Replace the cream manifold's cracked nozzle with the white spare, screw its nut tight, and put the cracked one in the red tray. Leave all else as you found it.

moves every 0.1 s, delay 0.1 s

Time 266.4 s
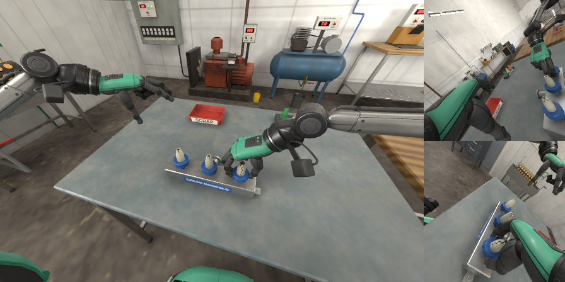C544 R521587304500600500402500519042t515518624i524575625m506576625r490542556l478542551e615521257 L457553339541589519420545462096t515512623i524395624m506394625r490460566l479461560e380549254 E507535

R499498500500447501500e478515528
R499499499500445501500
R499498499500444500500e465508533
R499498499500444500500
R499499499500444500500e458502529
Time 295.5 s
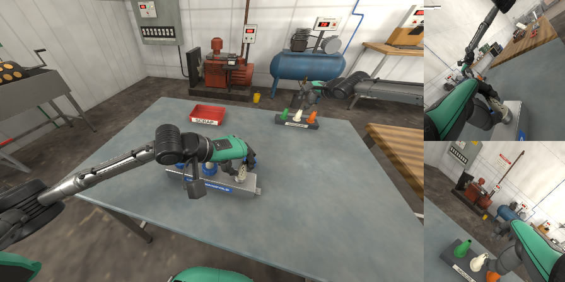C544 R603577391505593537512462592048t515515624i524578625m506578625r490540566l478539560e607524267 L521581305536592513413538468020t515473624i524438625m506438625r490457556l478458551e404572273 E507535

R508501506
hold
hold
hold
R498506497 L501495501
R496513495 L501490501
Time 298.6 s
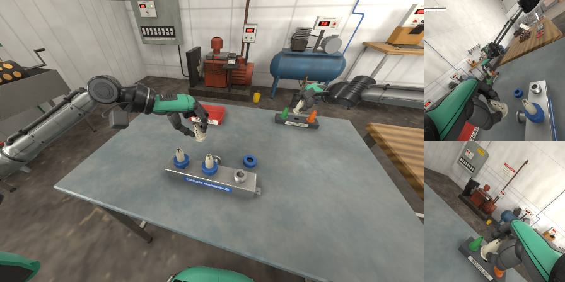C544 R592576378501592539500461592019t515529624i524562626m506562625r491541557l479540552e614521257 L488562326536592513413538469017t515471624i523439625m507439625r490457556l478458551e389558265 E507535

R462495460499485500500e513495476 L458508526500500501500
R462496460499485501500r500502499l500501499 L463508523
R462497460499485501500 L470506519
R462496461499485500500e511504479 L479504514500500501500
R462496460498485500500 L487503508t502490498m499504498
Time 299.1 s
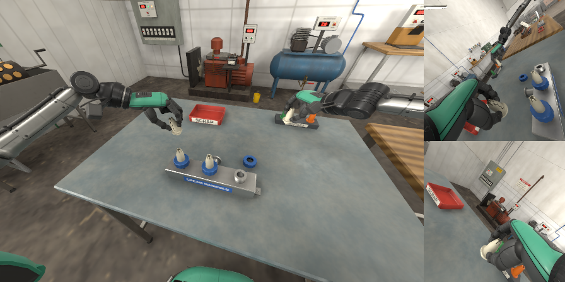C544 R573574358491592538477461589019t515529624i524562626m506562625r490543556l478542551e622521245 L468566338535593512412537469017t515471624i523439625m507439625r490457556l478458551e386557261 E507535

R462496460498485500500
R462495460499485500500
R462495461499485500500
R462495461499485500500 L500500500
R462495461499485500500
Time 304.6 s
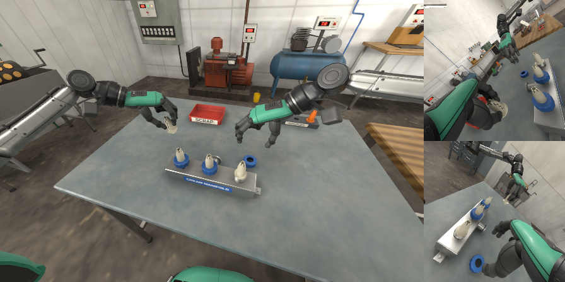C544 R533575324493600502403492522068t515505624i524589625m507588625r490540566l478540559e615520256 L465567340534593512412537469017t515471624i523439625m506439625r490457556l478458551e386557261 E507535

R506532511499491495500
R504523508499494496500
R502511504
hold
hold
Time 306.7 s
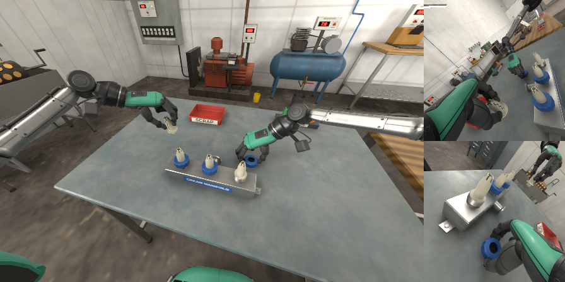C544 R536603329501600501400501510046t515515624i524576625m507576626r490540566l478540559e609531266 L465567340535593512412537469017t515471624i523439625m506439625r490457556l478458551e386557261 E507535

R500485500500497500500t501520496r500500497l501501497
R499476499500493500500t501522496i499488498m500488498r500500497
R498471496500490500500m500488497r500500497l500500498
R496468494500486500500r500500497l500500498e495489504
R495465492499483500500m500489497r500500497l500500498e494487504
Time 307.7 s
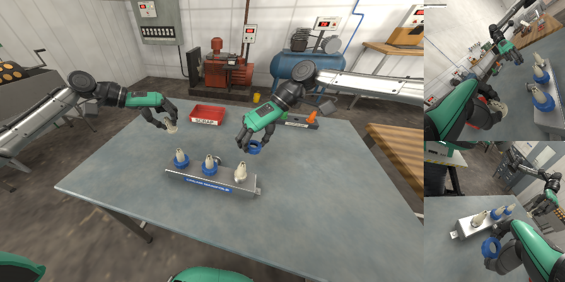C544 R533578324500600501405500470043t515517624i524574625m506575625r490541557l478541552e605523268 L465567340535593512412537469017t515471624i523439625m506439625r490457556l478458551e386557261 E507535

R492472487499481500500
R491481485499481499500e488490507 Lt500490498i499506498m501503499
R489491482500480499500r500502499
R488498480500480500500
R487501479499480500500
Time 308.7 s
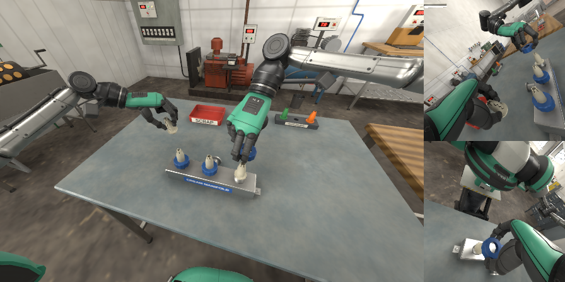C544 R523567307500600501443501418043t515517624i524574625m506575625r490543556l478542551e595520274 L465568340535593512412537469017t514471624i523439625m507439625r490457556l478458551e386557261 E507535

hold
hold
hold
R501507500499500500500
R501515500
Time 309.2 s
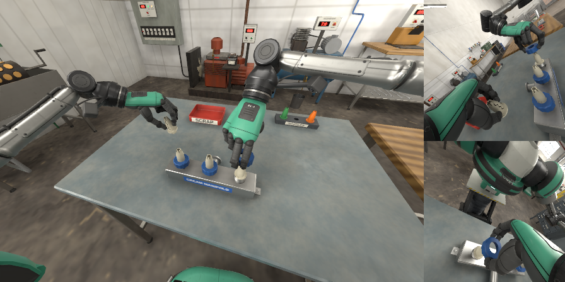C544 R521569305500600501451500413043t515517624i524574625m506575625r490543556l478542551e594520275 L465567340535593512412537469017t514471624i523439625m507439625r490457556l478458551e386557261 E507535

R501523500 Lt502490497
R501525500
R501525499e501509501
R500522499e500506501
R500517500
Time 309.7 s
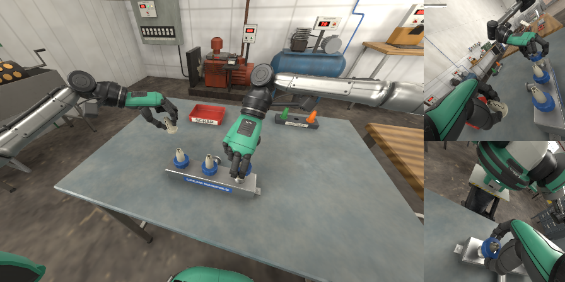C544 R522580304500600500451500413043t515517624i524574625m506575625r490543556l478542551e594525276 L465567340534593512412537469017t515471624i523439625m507439625r490457556l478458551e386557261 E507535

R500513500
R500511500
R500509500500503500500
R500506500500517500500
R500505500500534499500e525499483
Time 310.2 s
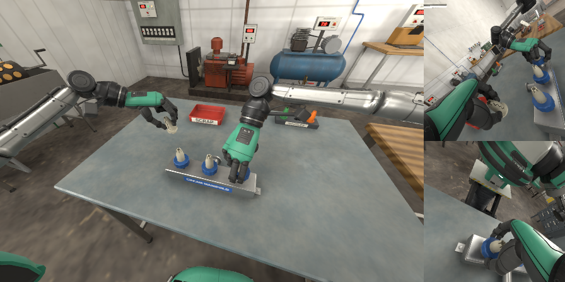C544 R522586305500600500448500415043t514517624i524574625m506575625r490543556l478542551e594527277 L465567340535593512412537469017t515471624i523439625m507439625r490457556l478458551e386557261 E507535

R500504501500548499500e533495475
R501501501501554500500e535489469
R501501502501556500500
R501501502500556500500
R501502502500552501500e519479474
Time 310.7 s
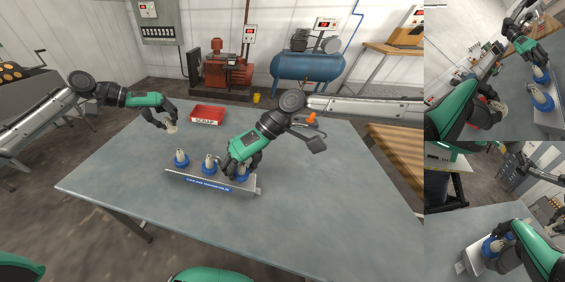C544 R521587305501600500402501482042t515518624i525575625m506576625r490543556l478542551e608524265 L465567340535593512412537469017t515471624i523439625m507439625r490457556l478458551e386557261 E507535

R500501502501546501500
R501501502501542500500e498463486
R501502502500538500500
R501502502500536500500e496483496
R501502502500536500500e502506501
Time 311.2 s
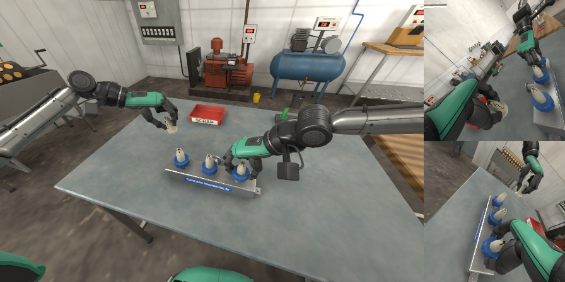C544 R522587305501600500416501554042t515517624i525574625m506575625r490543556l478542551e612510256 L465567340535593512412537469017t515471624i523439625m507439625r490457556l478458551e386557261 E507535

R502502502500541500500e503523508
R502502502500548500500
R502502503500553499500
R502502503501556499500
R503502503501557499500
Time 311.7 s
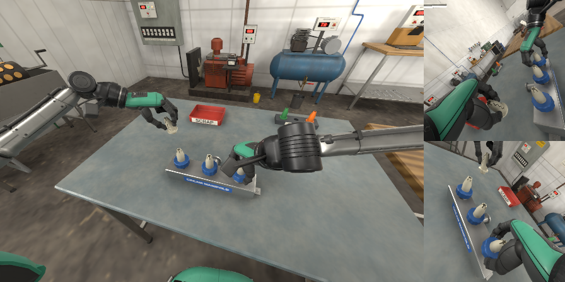C544 R522587305500600499477501597042t516517625i525574625m506575625r490543556l478542551e609514261 L465567340535593512412537469017t515471624i523439625m507439625r490457556l478458551e386557262 E507535

R503502502500558499500e452495536
R503502502500558499500m500491498e448492532
R503502502500557498500
R503502501500553498500e458502521 Le500501500
R503502500500548498500e461492513 Lt503490498m500504498
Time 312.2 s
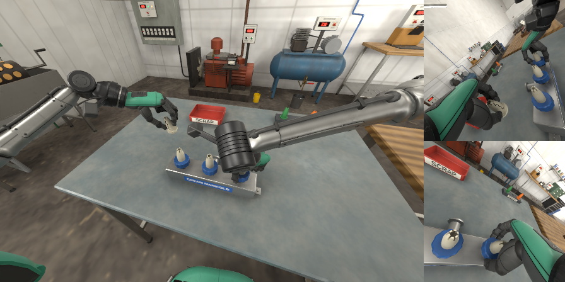C544 R522587305499600500568501573043t514515625i524572625m507574625r490543556l478542551e588512277 L465567340535593512412537469017t515471624i523439625m507439625r490457556l478458551e386557261 E507535

R503502500500533499500e471485505
R503501501500516499500
hold
hold
Lt500489498
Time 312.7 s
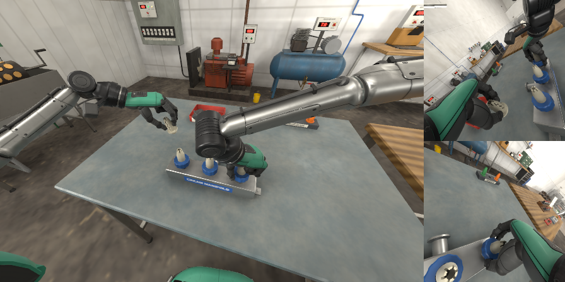C544 R522587305500600500590500543043t514515625i524572625m507574625r490543556l478542551e577509280 L465567340535593512412537469017t517472624i523439625m507440624r490457556l478458551e386557261 E507535

R502502500t502515498i499495499m500495499
R501501500500499499500t500503500i500499500m500499500
R501501499t500499500i500501500m500501500
R500501499500500500500t500499500i500502500m500502500
R499501498500495500500t500499500i500502500m500502500
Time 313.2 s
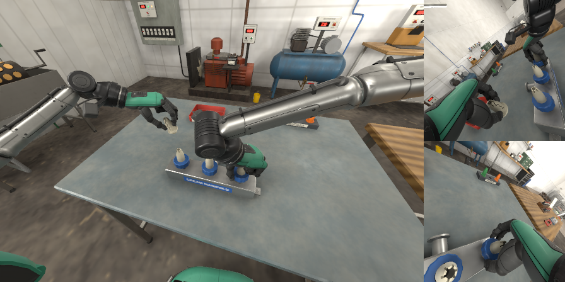C544 R522587305501600500590500544046t514513625i524573625m507574625r490543556l478542551e576509280 L465567340535593512412537469017t516472625i523439625m507440624r490457556l478458551e386557261 E507535

R499500499500478500500t500498500i500503500m500503500
R500499499500461500500t500495500i500509500m500507500r500498502l500499502
R500499499500450501500t501497500r500499504l500499503e534491482
R501499499500446501500t501499500r500498507l501498506
R501499499500444501500t501501500i499501500l501499503e548498471
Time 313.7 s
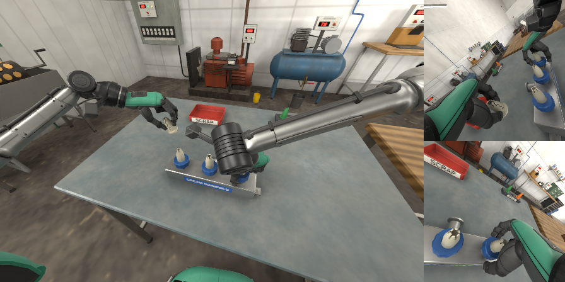C544 R521587305500600499554500584058t514509625i524582625m507582625r490542558l478541553e584507276 L465567340535593512412537469017t516472625i523439625m507440624r490457556l478458551e386557261 E507535

R501499499500443501500r500500504l500499502
R501499499500443501500r500500502l500500502e547507464
R501499500501445501500r500500502 Lt499489497m500503499
R500499500501450501500r500500502e529503471
R500500500500454501500r500500502l500500502e517498479
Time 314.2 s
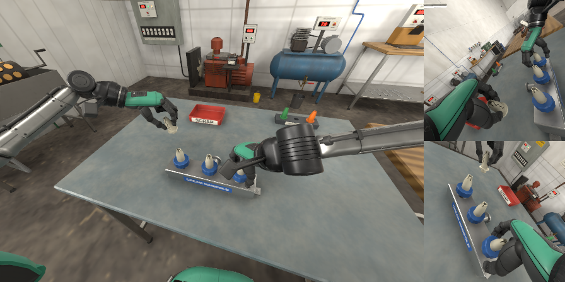C544 R522587304501600500461501592057t515510625i523583625m507583625r490541564l478540557e607508261 L465567340535593512412537469017t515471625i523439625m507439624r490457556l478458551e386557261 E507535

R501499501499459501500r500499501
R501499502500462502500r500499501
R500498502500465502500l501499501e510522499
R500499502500463501500e512541505
R501500501499459501500e507550510 Lt502490497e498497500
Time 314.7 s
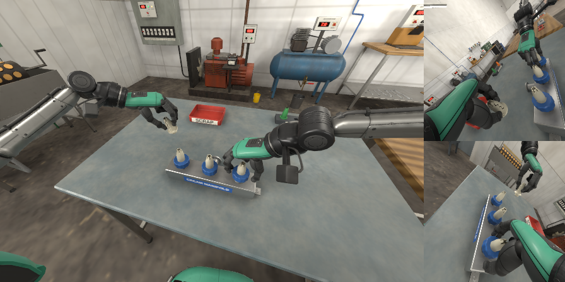C544 R522587305501600500411501546057t515510625i523583625m507583625r490540566l479539559e613511255 L465567340535593512412537469017t514471625i523439625m507439624r490457556l478458551e386557261 E507535

R502500501499455501500
R501499501500450501500
R499499501500446500500
R499500501500443500500
R499500501500443500500e462508535
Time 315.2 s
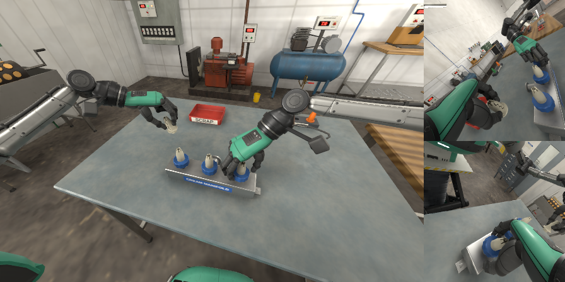C544 R522587305501600500407501464057t515510625i523583625m507583625r490540566l479539559e610528264 L465567340534593512412537469017t515471624i523439625m507439624r490457556l478458551e385556261 E507535

R499501501500443500500
R499500500500444500500e456500530
R499500500500447499500e458494524
R500500500500454499500t500503500i500497500m500497500
R500500500500470498500t500508500i500491500m500492500
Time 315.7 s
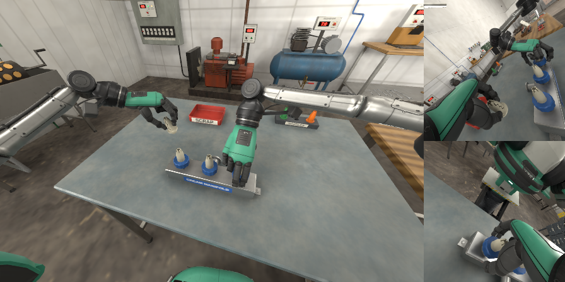C544 R522587305499600500475499403057t515510625i523582625m507583625r490540566l479539559e591531279 L465567340534593512412537469017t515471624i523439625m507439624r490457556l478458551e386556261 E507535

R501501500501485498500t500512500i500488500m500488500e487496506
R501500501501495499500t500511500i500490500m500490500
R501500501501502499500t501503499i500499500m500498499r500500499
R501500502500518499500t501514497i499495498m500494497r500500497l500500498
R501500502500535499500t502524494i498489498m499489496e525500488
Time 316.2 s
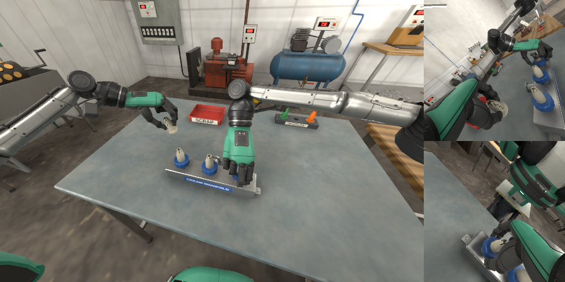C544 R522587305500600499492500400045t515517625i524576626m507577626r490540566l479539559e585529282 L465567340535593512412537469017t515471624i523439625m507439624r490457556l478458551e386556261 E507535

R502500501501548500500t503525494i498487498m499487496r500500497l501500497
R502499500501555500500t503527493i498483497m499483495r500500497l501501497e543498474
R501499500501558500500r500500497
R501500500500559499500r500500497l500500498e541491466
R501500501500559500500r500500497l500500498
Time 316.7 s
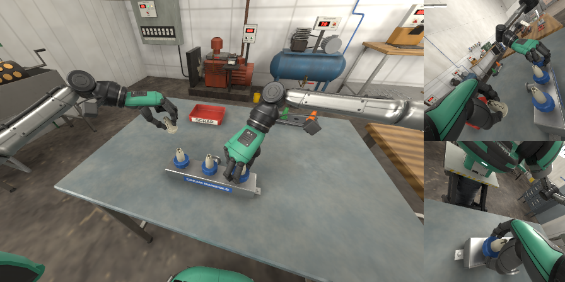C544 R522587305501600500419500441042t515519624i524576625m505576625r490540561l479540555e601529272 L465567340535593512412537469017t515471624i523439625m507439624r490457556l478458551e386556261 E507535

R501499501501558500500e530483466
R501499501501553500500t502527493m500484496r500501497l500501498
R501499501501548500500e514473477
R501500501501544501500
R501500500501541500500r499501499l500501499
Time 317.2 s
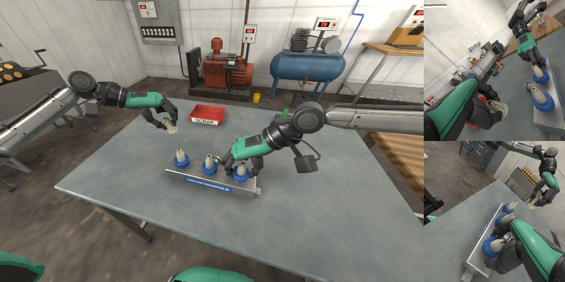C544 R522587305501600499404501527042t516519624i524576625m506576625r490541557l479540552e614521258 L465567340535593512412537469017t515471624i523439625m507439624r490457556l478458551e386556261 E507535

R501500500500539500500e499486495
R501500500500539499500e501503501
R502500500500544499500t500527493r500502499l500501499
R501500500500549499500
R501500500501553499500
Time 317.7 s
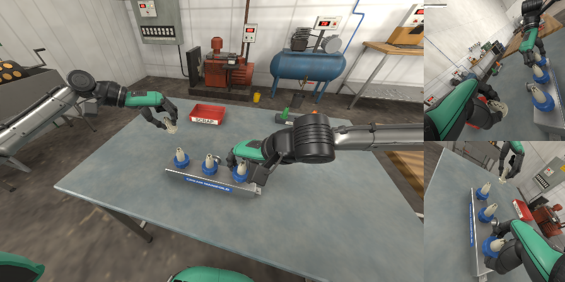C544 R522587304501600499445501584042t516519624i524576625m506576625r490542556l478542551e614517256 L465567340535593512412537469017t515471624i523439625m507439624r490457556l478458551e386556261 E507535

R501500500501556499500
R501500501500558499500e454493539
R501500501500558499500
R502500501500558499500e449500533
R501500500500556499500t500529492m500487496e454501526
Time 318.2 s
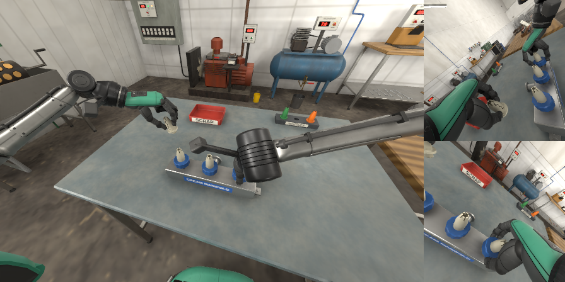C544 R521587305500600500539500592042t515518625i524575625m506575625r490543556l478542551e597515272 L465567340534593512412537469017t515471624i523439625m507439624r490457556l478458551e386556261 E507535

R501500500500552499500e456490518
R501500500500546499500t500522495i499489498m500490497e459476508
R501500499500530499500t501508499i500496499m500496499e472477502
R501500499499514500500t501500500i500501500m499500500
Rt501499500i499502500m500501500e497495499 L501497500
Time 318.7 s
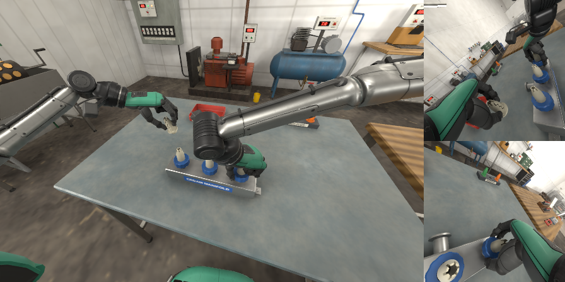C544 R521587305501600500590499543043t514517624i525575625m506576625r490543556l478542551e576509280 L465567340535593512412537469017t515471624i523439625m507439624r490457556l478458551e386556261 E507535

Rt501498500i499502500m500501500
Rt501498500i500502500m500502500
Rt500495500i500505500m500505500r500499501l500499501
Rt500495500i500506500m500506500r500499502l501498504
Rr500498506l500499503
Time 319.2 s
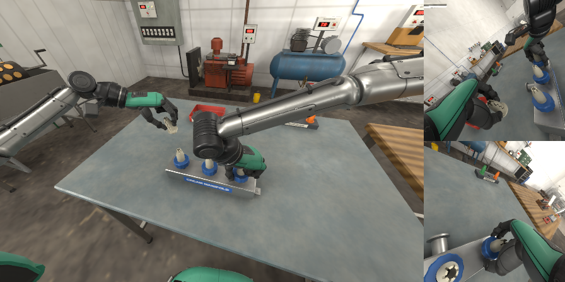C544 R521588305500600499591500541052t515512625i524580625m506579625r490542556l478542551e575508280 L465567340535593512412537469017t515471624i523439625m507439624r490457556l478458551e386556261 E507535

Rt500499500i500502500r500499504l501498505
R500499500500495500500m501501500l500500503
R500499500500479500500t500501500r500498503l500500503
R501500500500463500500r500498503l500500502e522491489
R501500499501451500500r500499503
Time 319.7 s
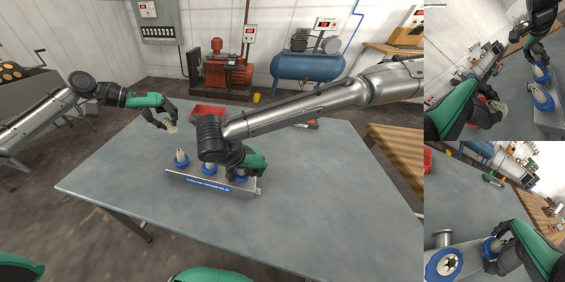C544 R521588305500600499582500557057t515510625i524583625m506583625r490540562l478540557e577508279 L465568340535593512412537469017t515471624i523439625m507439624r490457556l478458551e386556261 E507535

R501499499501446501500r500500502e540490477
R501499499500444501500l501500501
R500499499500443501500r500501501
R500500499500443501500r500501501e549509466
R501499499500445501500r500501501l500499501
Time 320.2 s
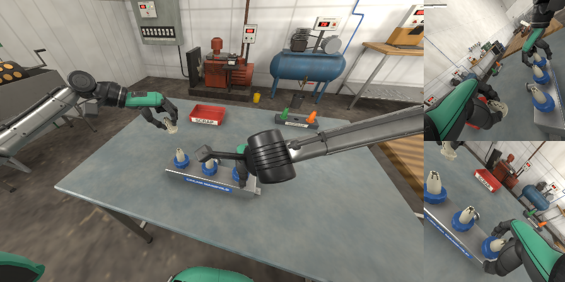C544 R522588305501600499501501600057t515511625i524583625m507583625r490540565l479540559e597505268 L465567340535593512412537469017t515471624i523439625m507439624r490457556l478458551e386556261 E507535

R501499500500449501500e533504469
R501499500500453501500e518497477
R500499501500458501500
R500498501500463502500
R500499502500466502500e510518498
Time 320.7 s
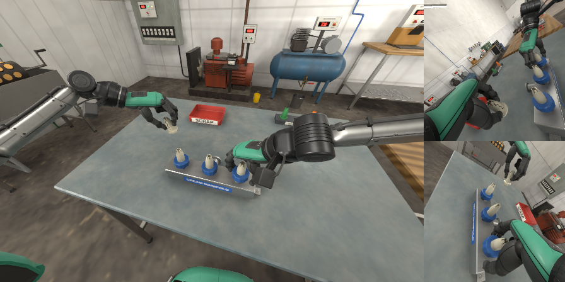C544 R522588304502600500427502568057t515511625i524583625m507583625r490540566l479539560e610506255 L465567340535593512412537469017t515471624i523439625m507439624r490457556l478458551e386556261 E507535

R500499502500465502500e513536503
R501500501500462501500e511550508 Le500501500
R501499501500459500500e503546513
R501500501500454500500
R500500501500449500500
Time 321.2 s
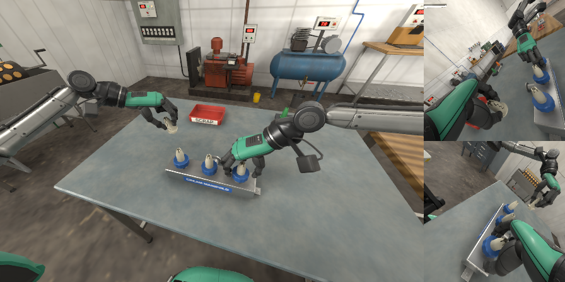C544 R522587305501600500400501510057t515511625i524583625m507583625r490540566l479539560e614522257 L465567340534593512412537469017t515471624i523439625m507439624r490457556l478458551e385556261 E507535

R500500501499445501500e472514532
R499500501499443501500
R499500501500443500500e460505534
R499500500501443500500
R499500501501446499500e457496527
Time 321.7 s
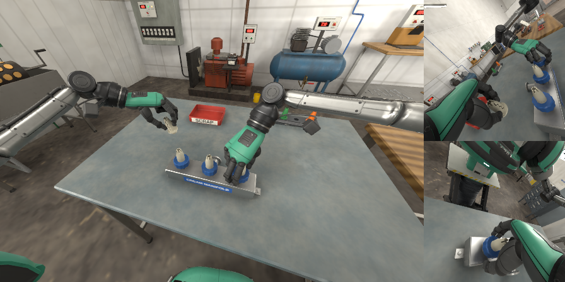C544 R522588305500600500435499424057t515511625i524583625m507583625r490540566l479539560e601530272 L465568340534593512412536469017t515471624i523439625m507439624r490457556l478458551e386556261 E507535

R499500501500450499500i500499500m500499500e461493521
R500500501500463498500t500506500i500494500m500494500
R501500500501479498500t500511500i500488500m500488500
R501500500501492499500t500511500i500488500m500488500 Lt502489497i499505499m499503499
Rt500501500i500499500m500499500
